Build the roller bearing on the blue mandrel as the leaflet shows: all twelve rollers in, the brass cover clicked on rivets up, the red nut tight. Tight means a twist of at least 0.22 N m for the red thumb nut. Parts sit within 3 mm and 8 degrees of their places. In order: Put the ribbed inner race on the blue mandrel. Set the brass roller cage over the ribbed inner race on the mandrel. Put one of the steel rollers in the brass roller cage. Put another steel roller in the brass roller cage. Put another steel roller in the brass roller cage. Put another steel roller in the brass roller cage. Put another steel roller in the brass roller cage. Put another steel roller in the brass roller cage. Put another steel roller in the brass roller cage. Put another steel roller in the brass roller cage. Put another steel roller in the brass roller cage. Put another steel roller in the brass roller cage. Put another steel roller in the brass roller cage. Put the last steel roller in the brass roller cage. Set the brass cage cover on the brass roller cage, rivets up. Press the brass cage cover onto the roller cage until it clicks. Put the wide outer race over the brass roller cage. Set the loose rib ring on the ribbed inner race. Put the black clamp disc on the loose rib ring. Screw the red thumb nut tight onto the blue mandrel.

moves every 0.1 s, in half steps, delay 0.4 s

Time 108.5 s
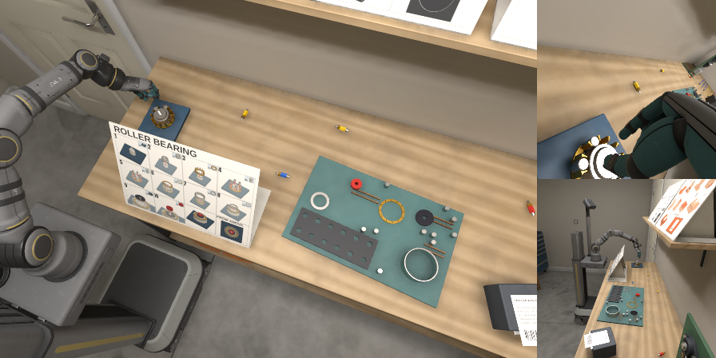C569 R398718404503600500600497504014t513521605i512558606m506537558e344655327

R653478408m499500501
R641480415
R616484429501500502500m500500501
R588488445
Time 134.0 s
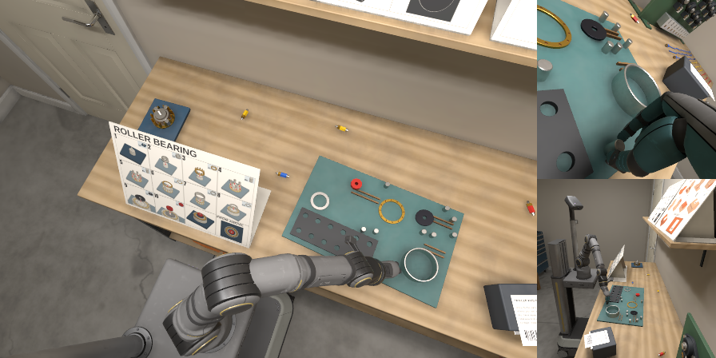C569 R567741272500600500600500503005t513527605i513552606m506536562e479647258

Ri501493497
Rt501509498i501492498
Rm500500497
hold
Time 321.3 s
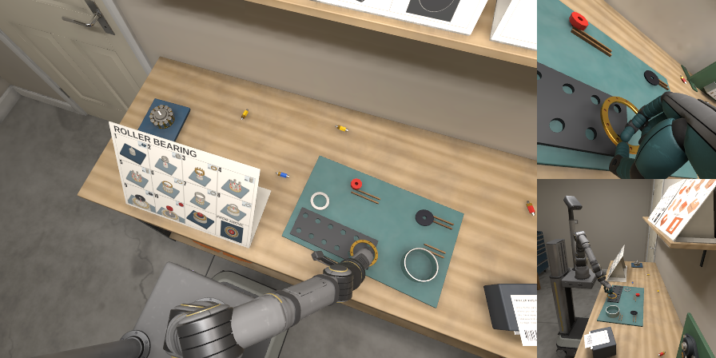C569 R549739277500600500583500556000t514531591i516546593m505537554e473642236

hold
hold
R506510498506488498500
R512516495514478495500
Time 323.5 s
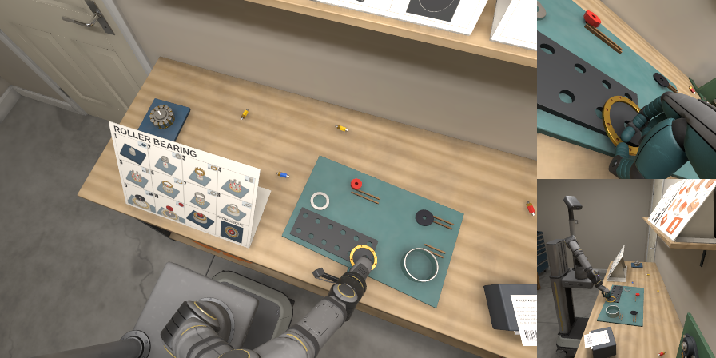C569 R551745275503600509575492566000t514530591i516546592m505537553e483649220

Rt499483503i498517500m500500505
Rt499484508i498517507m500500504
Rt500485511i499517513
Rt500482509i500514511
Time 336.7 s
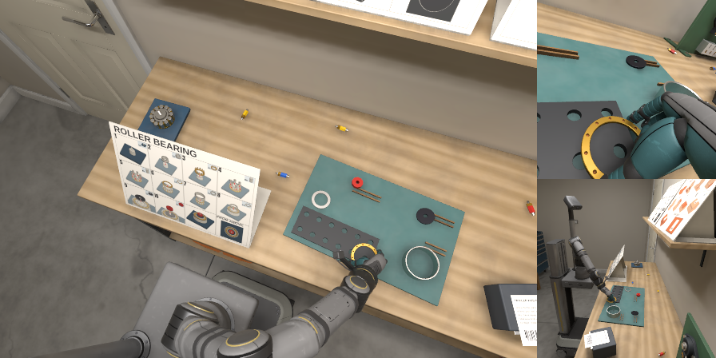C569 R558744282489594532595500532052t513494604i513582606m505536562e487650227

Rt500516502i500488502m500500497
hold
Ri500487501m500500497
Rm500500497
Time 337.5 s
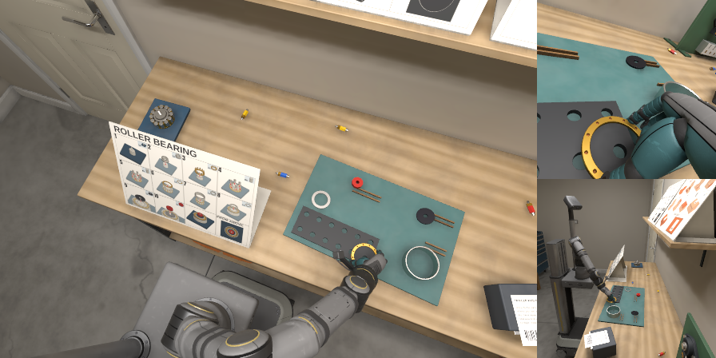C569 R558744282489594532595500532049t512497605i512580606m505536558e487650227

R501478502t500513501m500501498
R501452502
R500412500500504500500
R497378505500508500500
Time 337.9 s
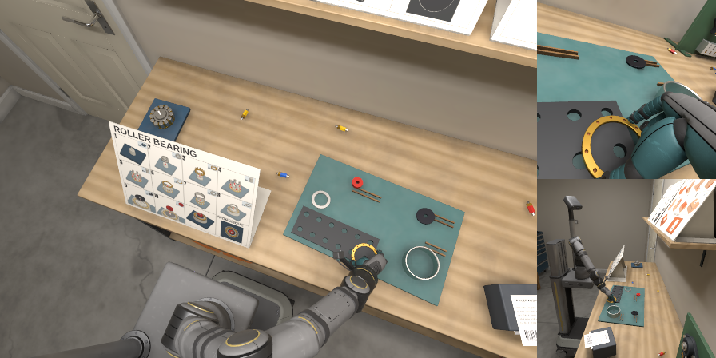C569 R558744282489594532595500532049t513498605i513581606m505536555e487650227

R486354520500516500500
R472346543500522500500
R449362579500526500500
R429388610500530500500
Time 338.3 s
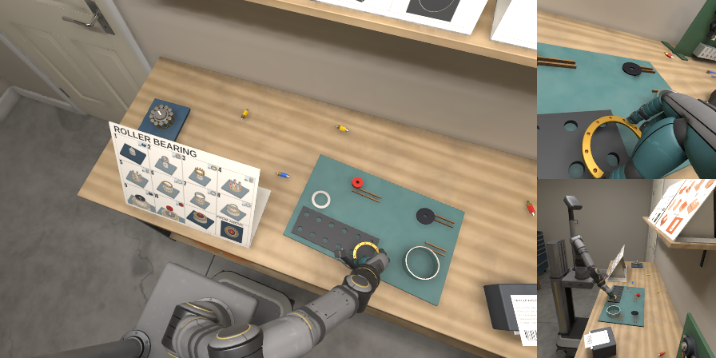C569 R558734282489594532595500531049t513498605i513581606m505537553e480645231

R415412633500532500500
R408428644500536500500
R408434650502536499500
R408436650502536499500
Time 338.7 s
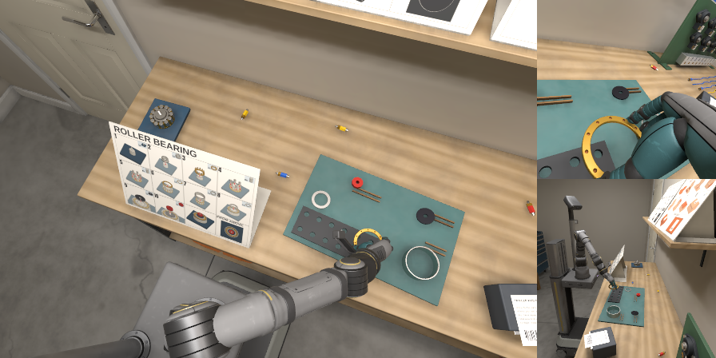C569 R553713291493594533598500520049t513498605i513581606m505537553e465639240

R408438653503534497500
R408438650503532497500
R411440644503526497500
R418444633502520499500
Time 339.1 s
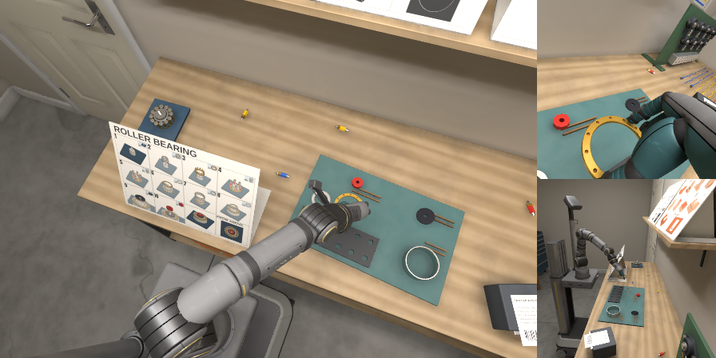C569 R539703313498594533600501503049t513498605i513581606m505537553e458638243

R432454610
R446466584
R465478554
hold
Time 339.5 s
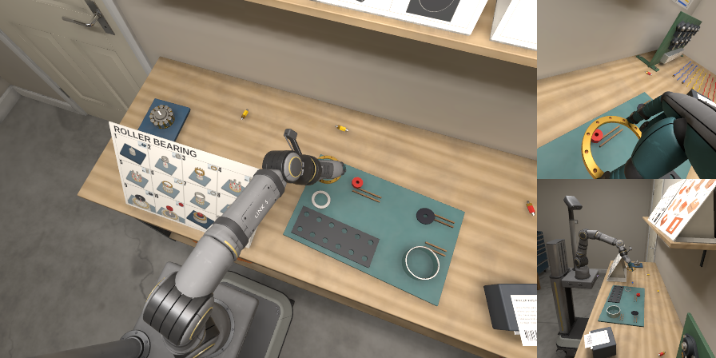C569 R526694335504594534599500488049t513498605i513581606m505537553e462640251

hold
hold
hold
hold
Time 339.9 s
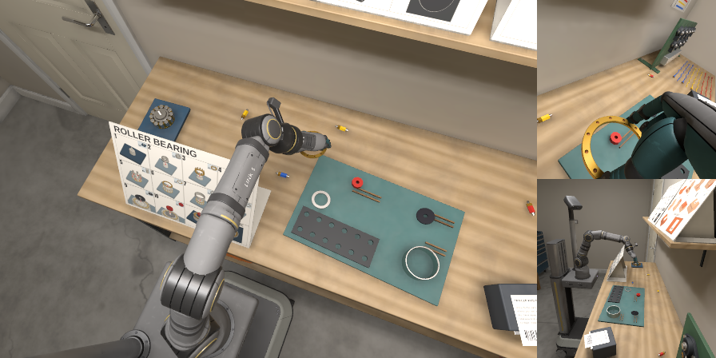C569 R519690346505594534599500486049t513498605i513581606m505537553e465643257

Rt502513501m500501499
hold
R503500500
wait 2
Rt500512501 B500501500
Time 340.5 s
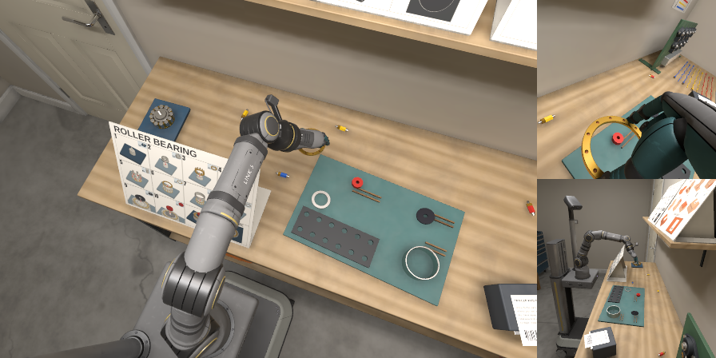C569 R519690346505594534599500486049t513498605i513581606m505538553e465643257

B500507500
B500515501
B500525501
B501534501
B501542501
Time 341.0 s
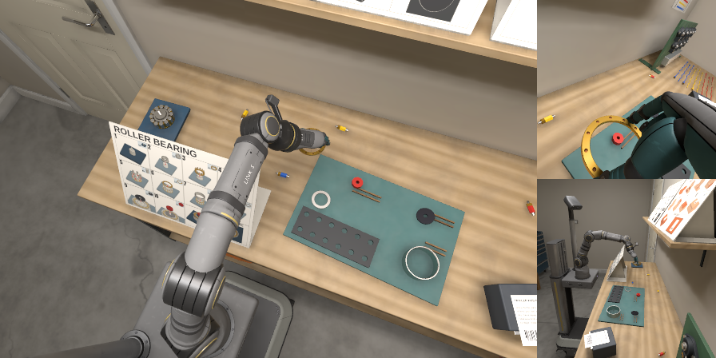C569 R519690346505594534599500486050t514498605i513581606m505538552e464643258

B501550502
B500556502
R499498498 B500563502
Rt499513501 B501568502
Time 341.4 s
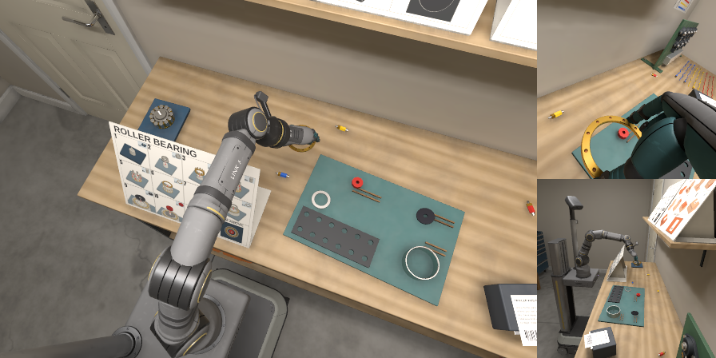C569 R509690350504594534599500486050t514498605i513581606m505538552e452643263

B501572502
B501574502
B501576502
B501577503
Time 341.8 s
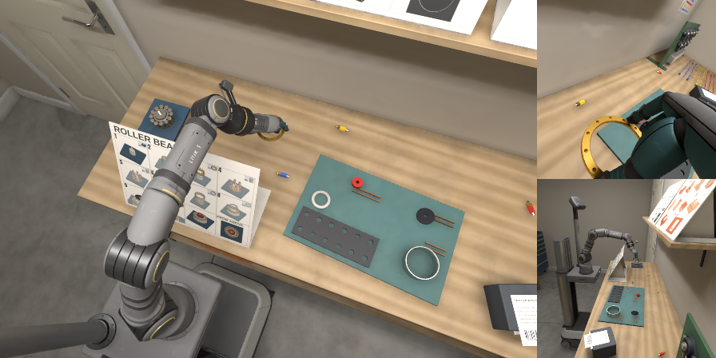C569 R487690359504594534599500487050t514498605i513581606m505538552e430643272

B501577503
B501575503
B501572502
R503500500500502500500 B500568502
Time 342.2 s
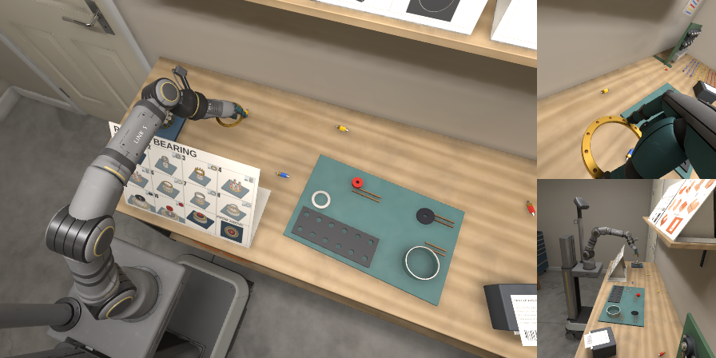C569 R459690371504594534599500487049t513498605i513581606m505538552e402643283

B500564502
B500558502
R503500500500500500500 B501551502
B501543501
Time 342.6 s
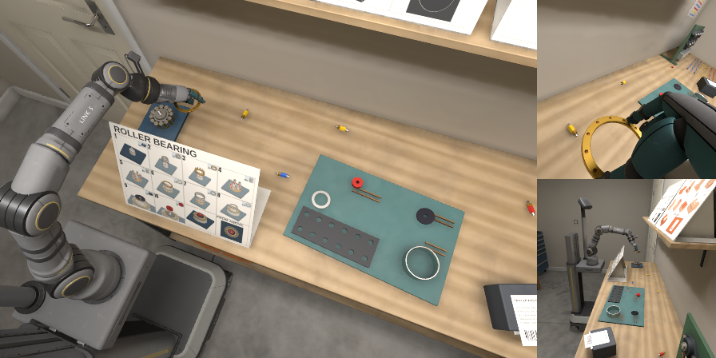C569 R430690383504594534599500488049t513498605i513581606m505538552e374643294

B501535501
B500526501
B500517501
hold
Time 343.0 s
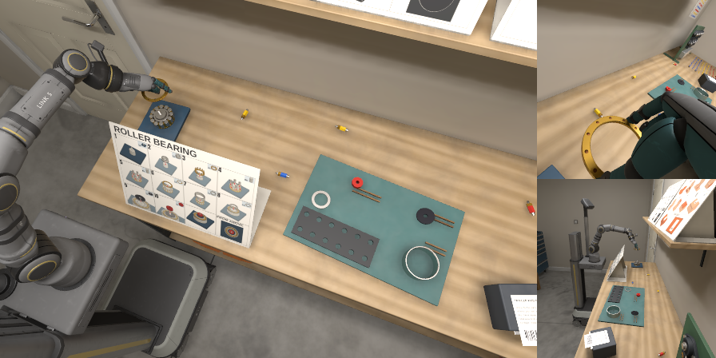C569 R408690391504594534599500488049t513498605i513581606m505538552e355643302

hold
hold
hold
hold
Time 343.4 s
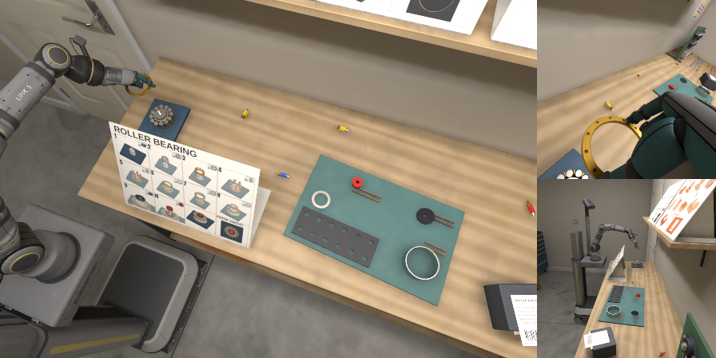C569 R399690395504594534599500488049t513498605i513581606m505538552e347643305

R500524500
R500552500
R497594500
R497626500
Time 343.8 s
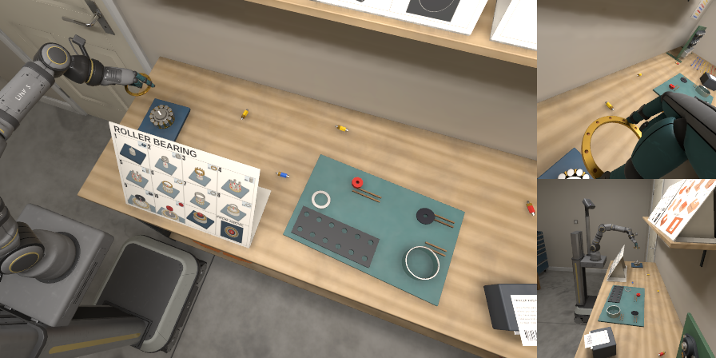C569 R399690395504594534599500488049t513498605i513581606m505538552e347643305

R496644501
R496648501500502500500
R494630499
R496602498
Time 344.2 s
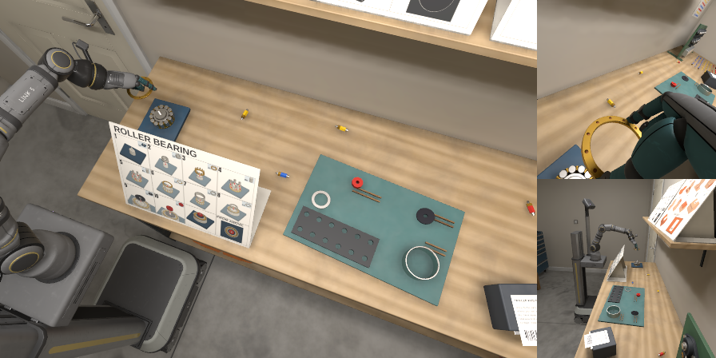C569 R399698395504594534599500488049t513498605i513581606m505538552e348643306

R497564500
R499534498
hold
Rt502512501i500486501
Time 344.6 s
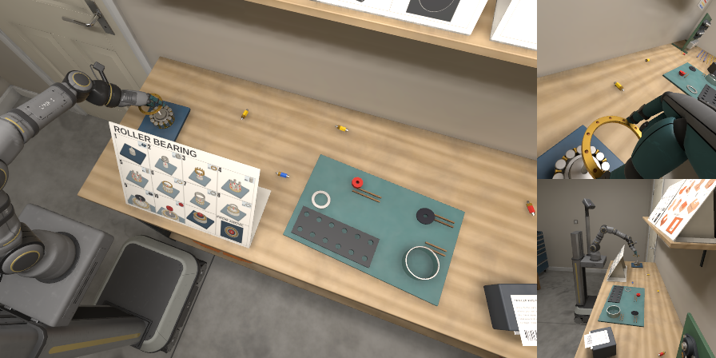C569 R399719395505594534599500487049t513498605i513581606m505538552e350646311

hold
hold
R502510519t500514502i500488502
R502518534
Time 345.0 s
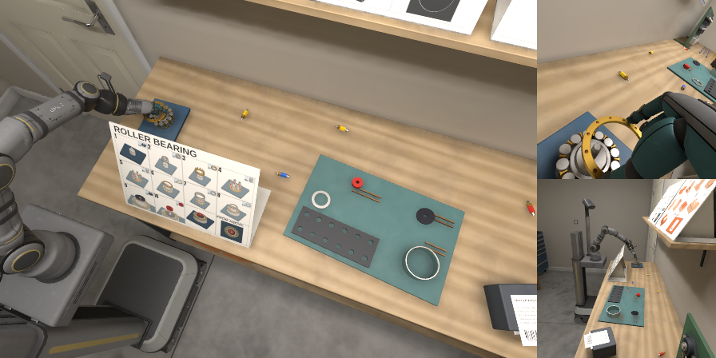C569 R398725395505594534599500487049t513498605i513581606m505538552e351647312

R502518537
hold
hold
hold
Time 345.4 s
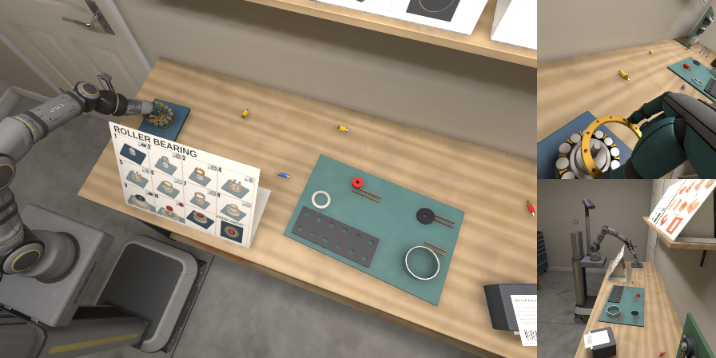C569 R398726396505594534599500487050t514497605i512581606m505538552e352648314

hold
Rt499513501
hold
R500500500
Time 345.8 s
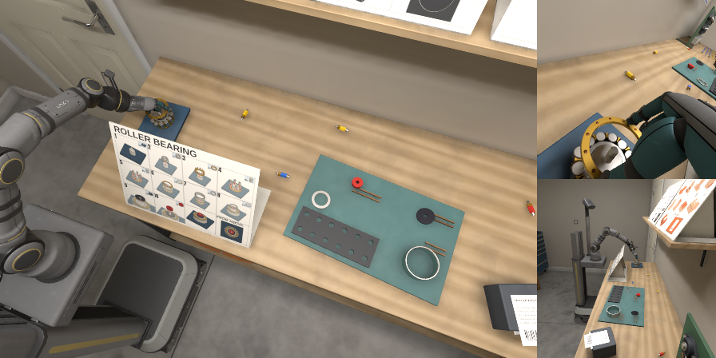C569 R399728400505594534599500487050t514497605i512580606m505538552e353650316

hold
hold
R501520502500500497500
R503540500499500496500e510514515
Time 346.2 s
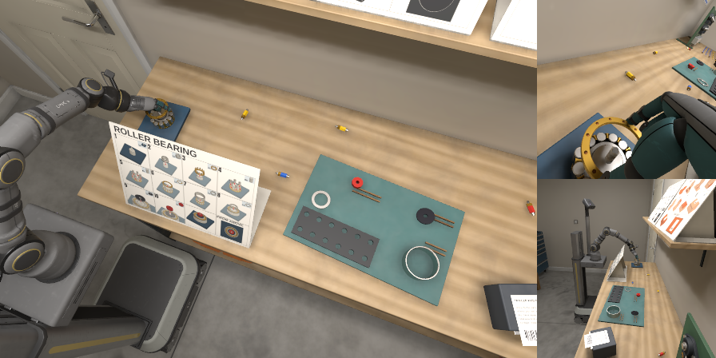C569 R398728400505594534599500487050t513497605i512580606m505538552e353650316

R504552502
R503550500
R503534500
hold
R500508500
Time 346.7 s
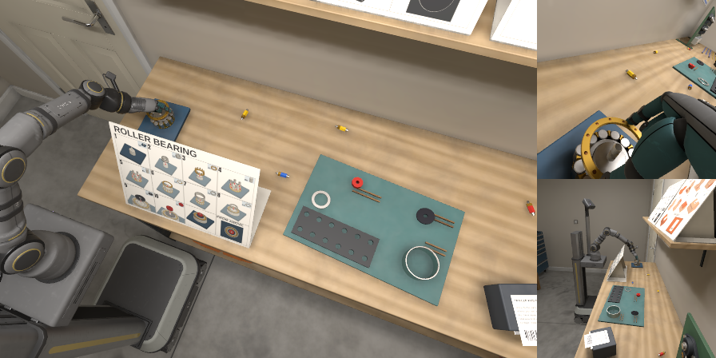C569 R399732400506594533599498487050t512497605i512580606m505538552e353652318

hold
hold
hold
Rt500507501i500494501
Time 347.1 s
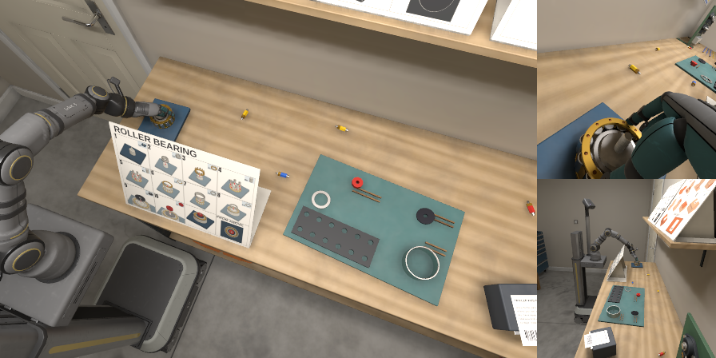C569 R399736400506594533599498487050t512496605i512580607m505538552e354653320

Rt499500500i499500500
Rt500499500i500501500
Rt500498500i500501500
Rt500498500i500502500
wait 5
Ri500502499
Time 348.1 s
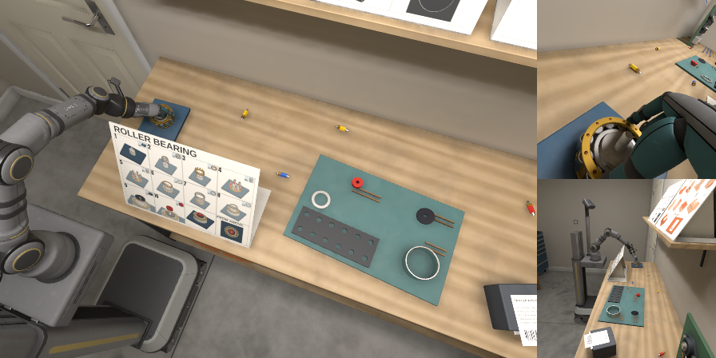C569 R399737400506594533599498487055t512493604i512581606m505538552e354653320

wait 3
Ri500503499
hold
Ri500504499
hold
Ri500503499
Rt500499500i500501500m500499503
Ri500501500m500498506
Ri500502500m500498506
Rm500499506
Rm500500504
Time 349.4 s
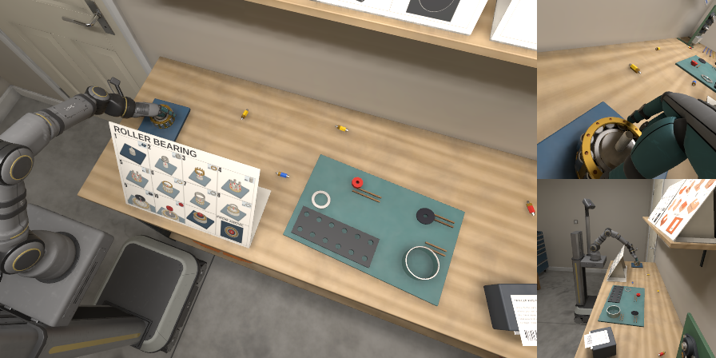C569 R399737400506594533599498487056t512493604i512585605m505538552e354653320

Ri500501500m500501503
hold
hold
hold
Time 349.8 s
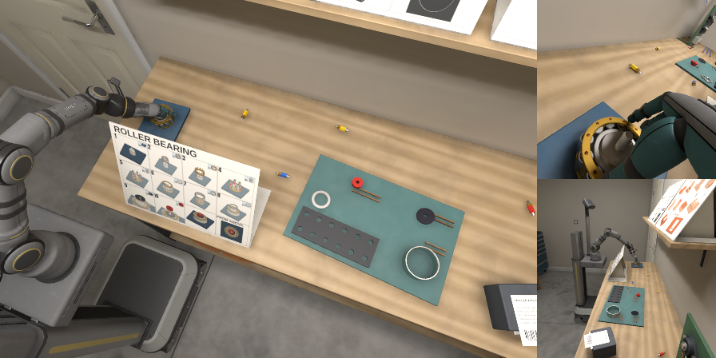C569 R399737400506594533599498487057t512492604i512586605m505536560e354653320

R500492500
R498480501
R497474500
R497478500
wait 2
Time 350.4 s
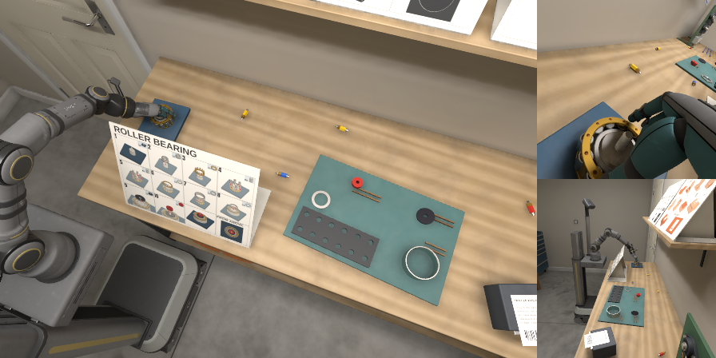C569 R399736400506594533599498487058t512492604i512587605m505537562e354653319

hold
hold
Rt500504501i500497501
Rt500510501i500492501
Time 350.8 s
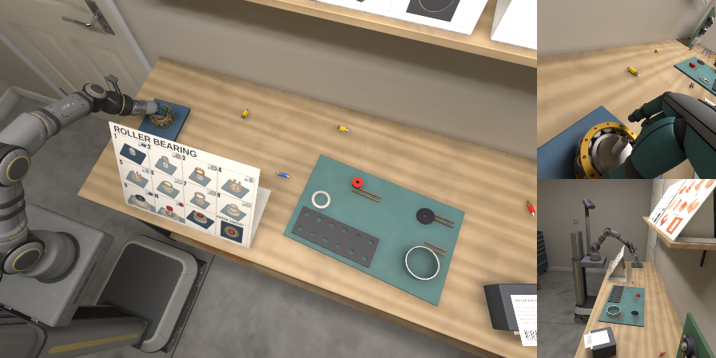C569 R398733400506594533599498487058t512492604i512587605m505537562e354652318

Rt500513500i500488500
Rt500505500i500494500
Rt501510500i501491501m500500499
Rt500501500i500499500m500500501
Rt501509500i501491500m500499500
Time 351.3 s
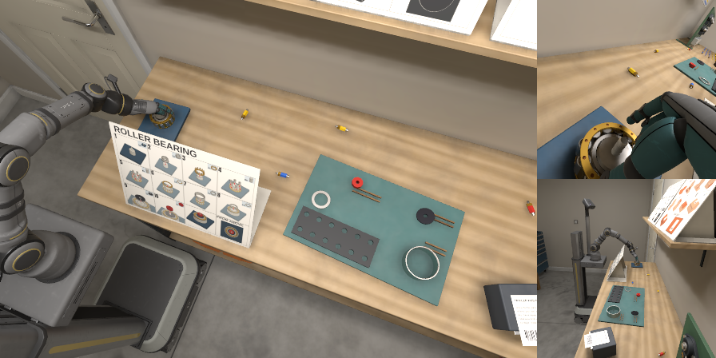C569 R398733400506594533599498487045t512501605i512578606m505537562e354652318

Rt501524497i502476497m500500498
Rt500498499i500502499m500500501
Rt499493500i499508500m500500501
Rt500486500i499514500
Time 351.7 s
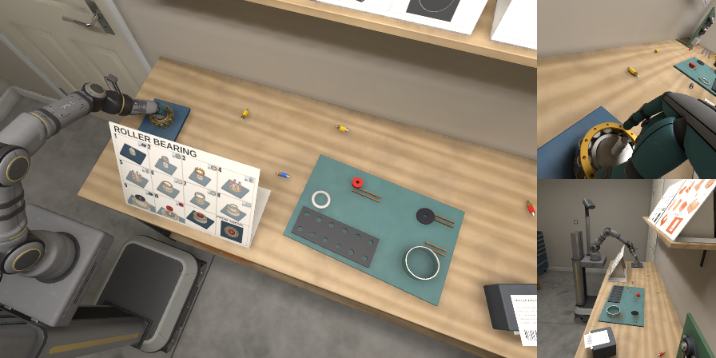C569 R398733400506594533599498487035t513507605i513572606m505537562e354652318

Rt500494500
Rt500497500
hold
hold
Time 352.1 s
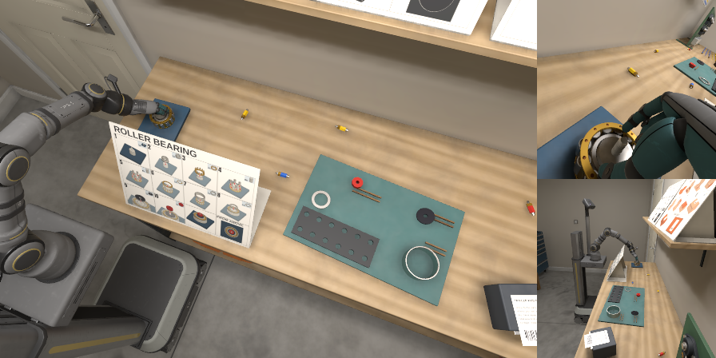C569 R398733400506594533599498487034t513508605i513571606m505536562e354652318

hold
R503502497
R503506497
R504512499
R503514500
R501514502
R501512502t500501500
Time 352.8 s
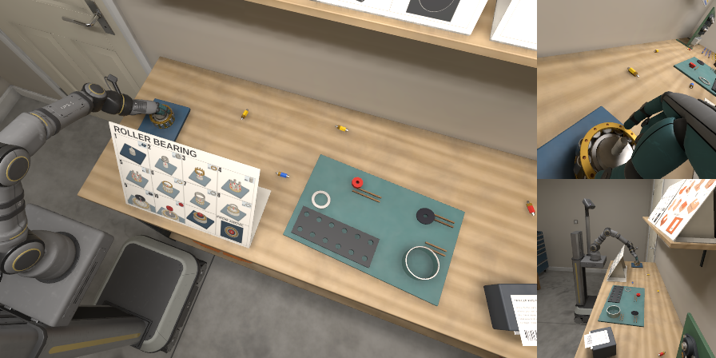C569 R399733400506594533599498487038t513505605i513573605m505536562e354652318

hold
Rt499502500
hold
R501510502499500498500
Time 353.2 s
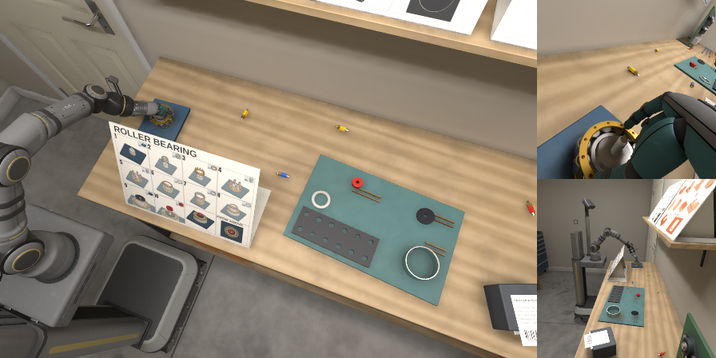C569 R399734400506594534599498487039t513504605i513573605m505536562e354652319

Rt498503500i499500500
R501516502
R501522504
R501526504
R501530504t498504500
R501532504
R501530504i500499501
Rt497505501
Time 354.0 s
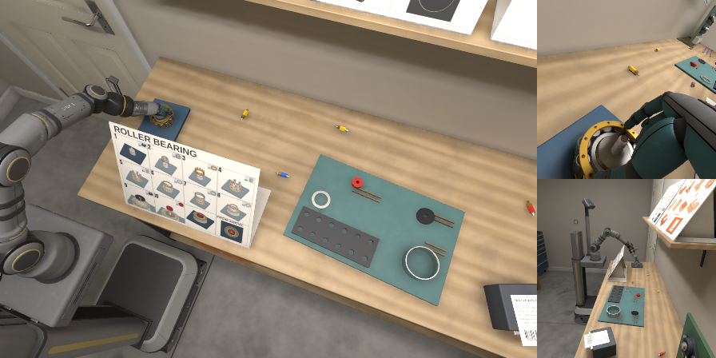C569 R399734400506594534599498487039t513504604i512574605m505536562e354652319

hold
R503522503
R503516503t499508500i501495500
R501510502t499517499i501485499m500500498
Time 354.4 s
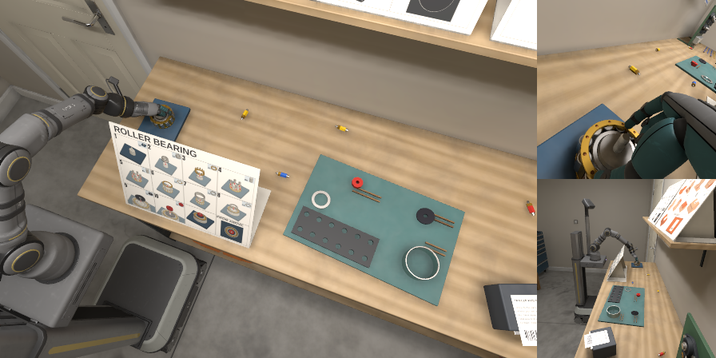C569 R399735400506594534599498487039t514504604i512574605m505536562e354653319

R501504502t500529496i502473496m500500497
Rt501531495i503471495
Rt500527497i502476497m500500497
R501504502t500523498i501480498m500500497
Rt500519499i501483499
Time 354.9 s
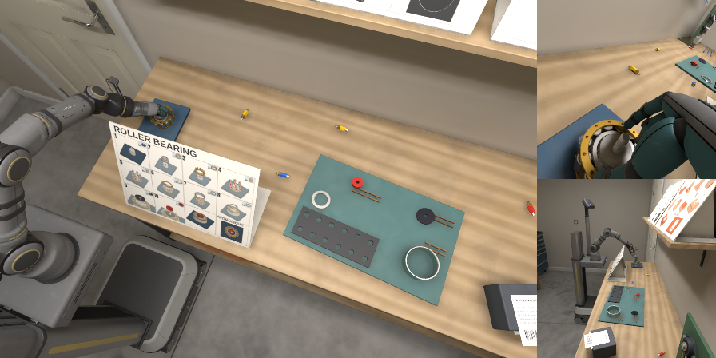C569 R399735400506594534599498487039t514504604i513574605m505537561e354653319

Rt499516499i500487499m500500497
Rt499513500i500489500
R501502502t499512500i500490500m500500498
R500494500t499506501i500496501m500500501
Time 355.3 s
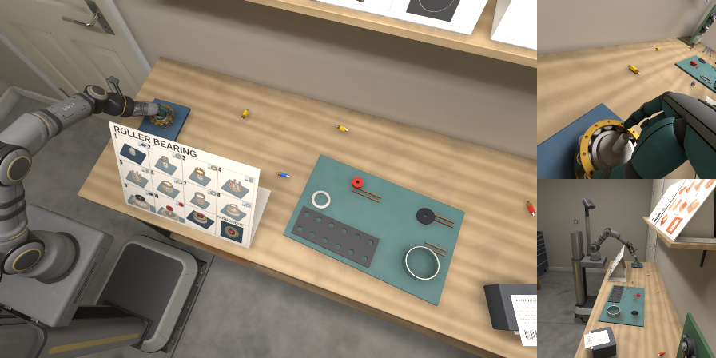C569 R399735400506594534599498487038t514504605i513574606m505537557e354653319

R500486500t499494501i500507501m500500504
R500486500t499486499i500514499m500500505
Rt499484497i500515497m500500505
Rm500500504
Rt500496499
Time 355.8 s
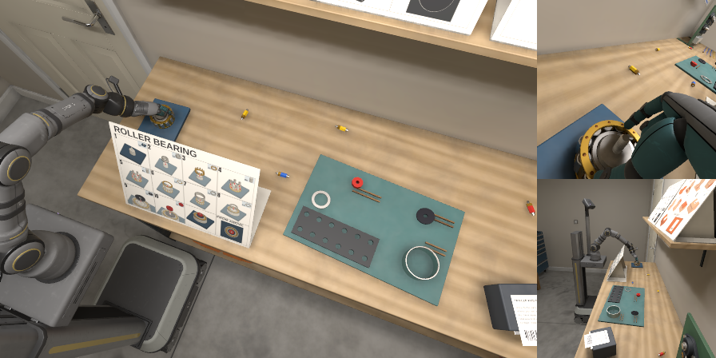C569 R399735400506594533599498487038t513505605i512574606m505537556e354652319

hold
hold
hold
hold
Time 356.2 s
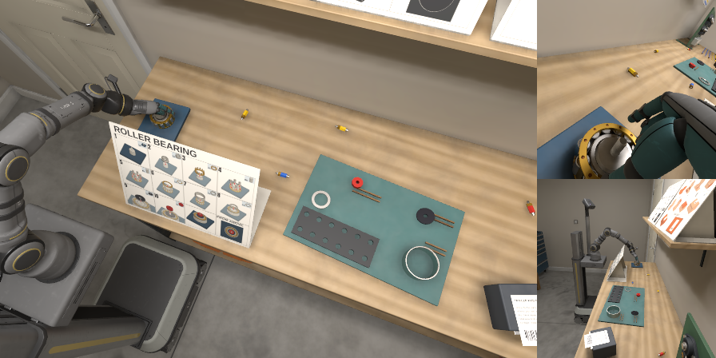C569 R399733400506594533599498487060t512490603i512587604m505536562e353652318

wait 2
R500506500500502500500
R501514502500504500500
R501520502
R503522500
R502516499
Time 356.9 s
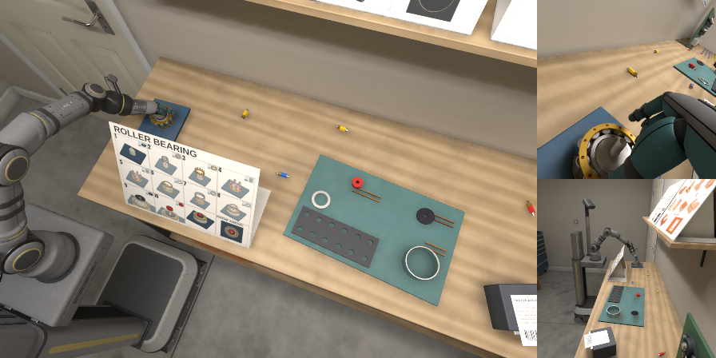C569 R399733400507594533599498487060t513490603i512588604m505536562e353652319

R502510499
hold
hold
hold
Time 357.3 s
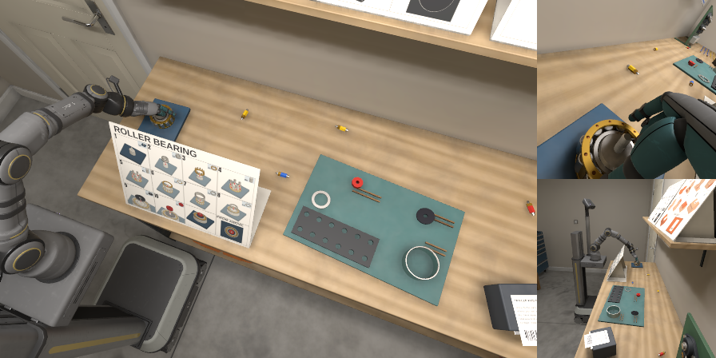C569 R399736400507594533599498485060t513490603i512588604m505536562e354653320

Rt500502501i500497501
Rt500504501i500495501
Rt500505501i500495501
Rt500505501i500496500
Ri500503499
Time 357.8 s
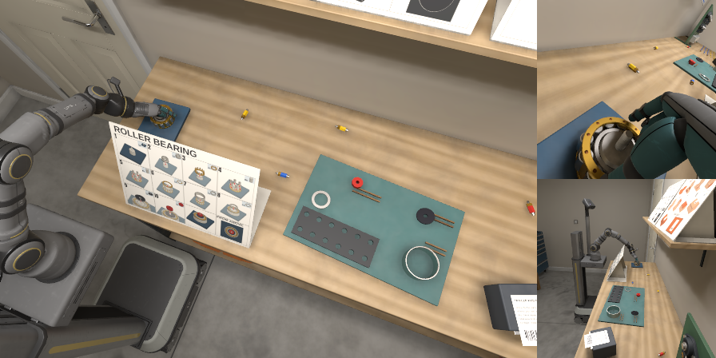C569 R399737400507594533599498485060t513490603i512587604m505536562e354653320

Rt500499500i500503499
Rt500504502i500498501m500500499
Rt500509502i500491502m500500497
Rt500513502i500488502
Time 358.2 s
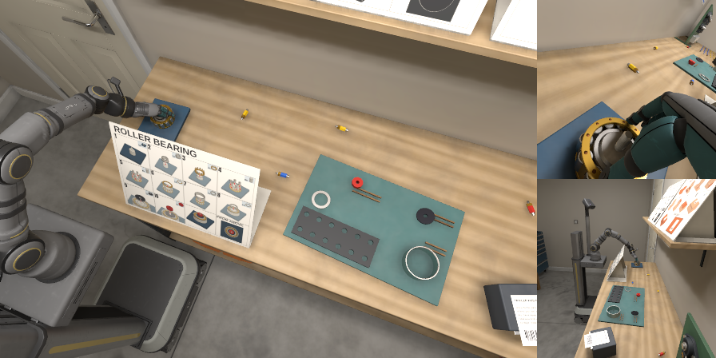C569 R399737400507594533599497485053t513494604i513581606m505536562e354653320

Rm500500497
Ri500488501m500500497
hold
Rm500500497
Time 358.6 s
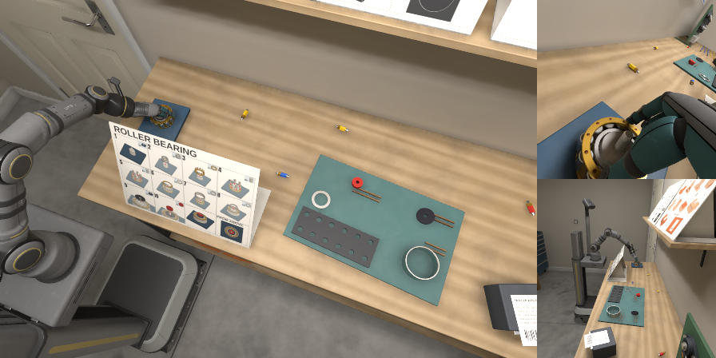C569 R399737400507594533599498485050t513496605i513581606m505537560e354653320

Rt500511502
hold
Ri501489502m500500498
R500500500500494500500
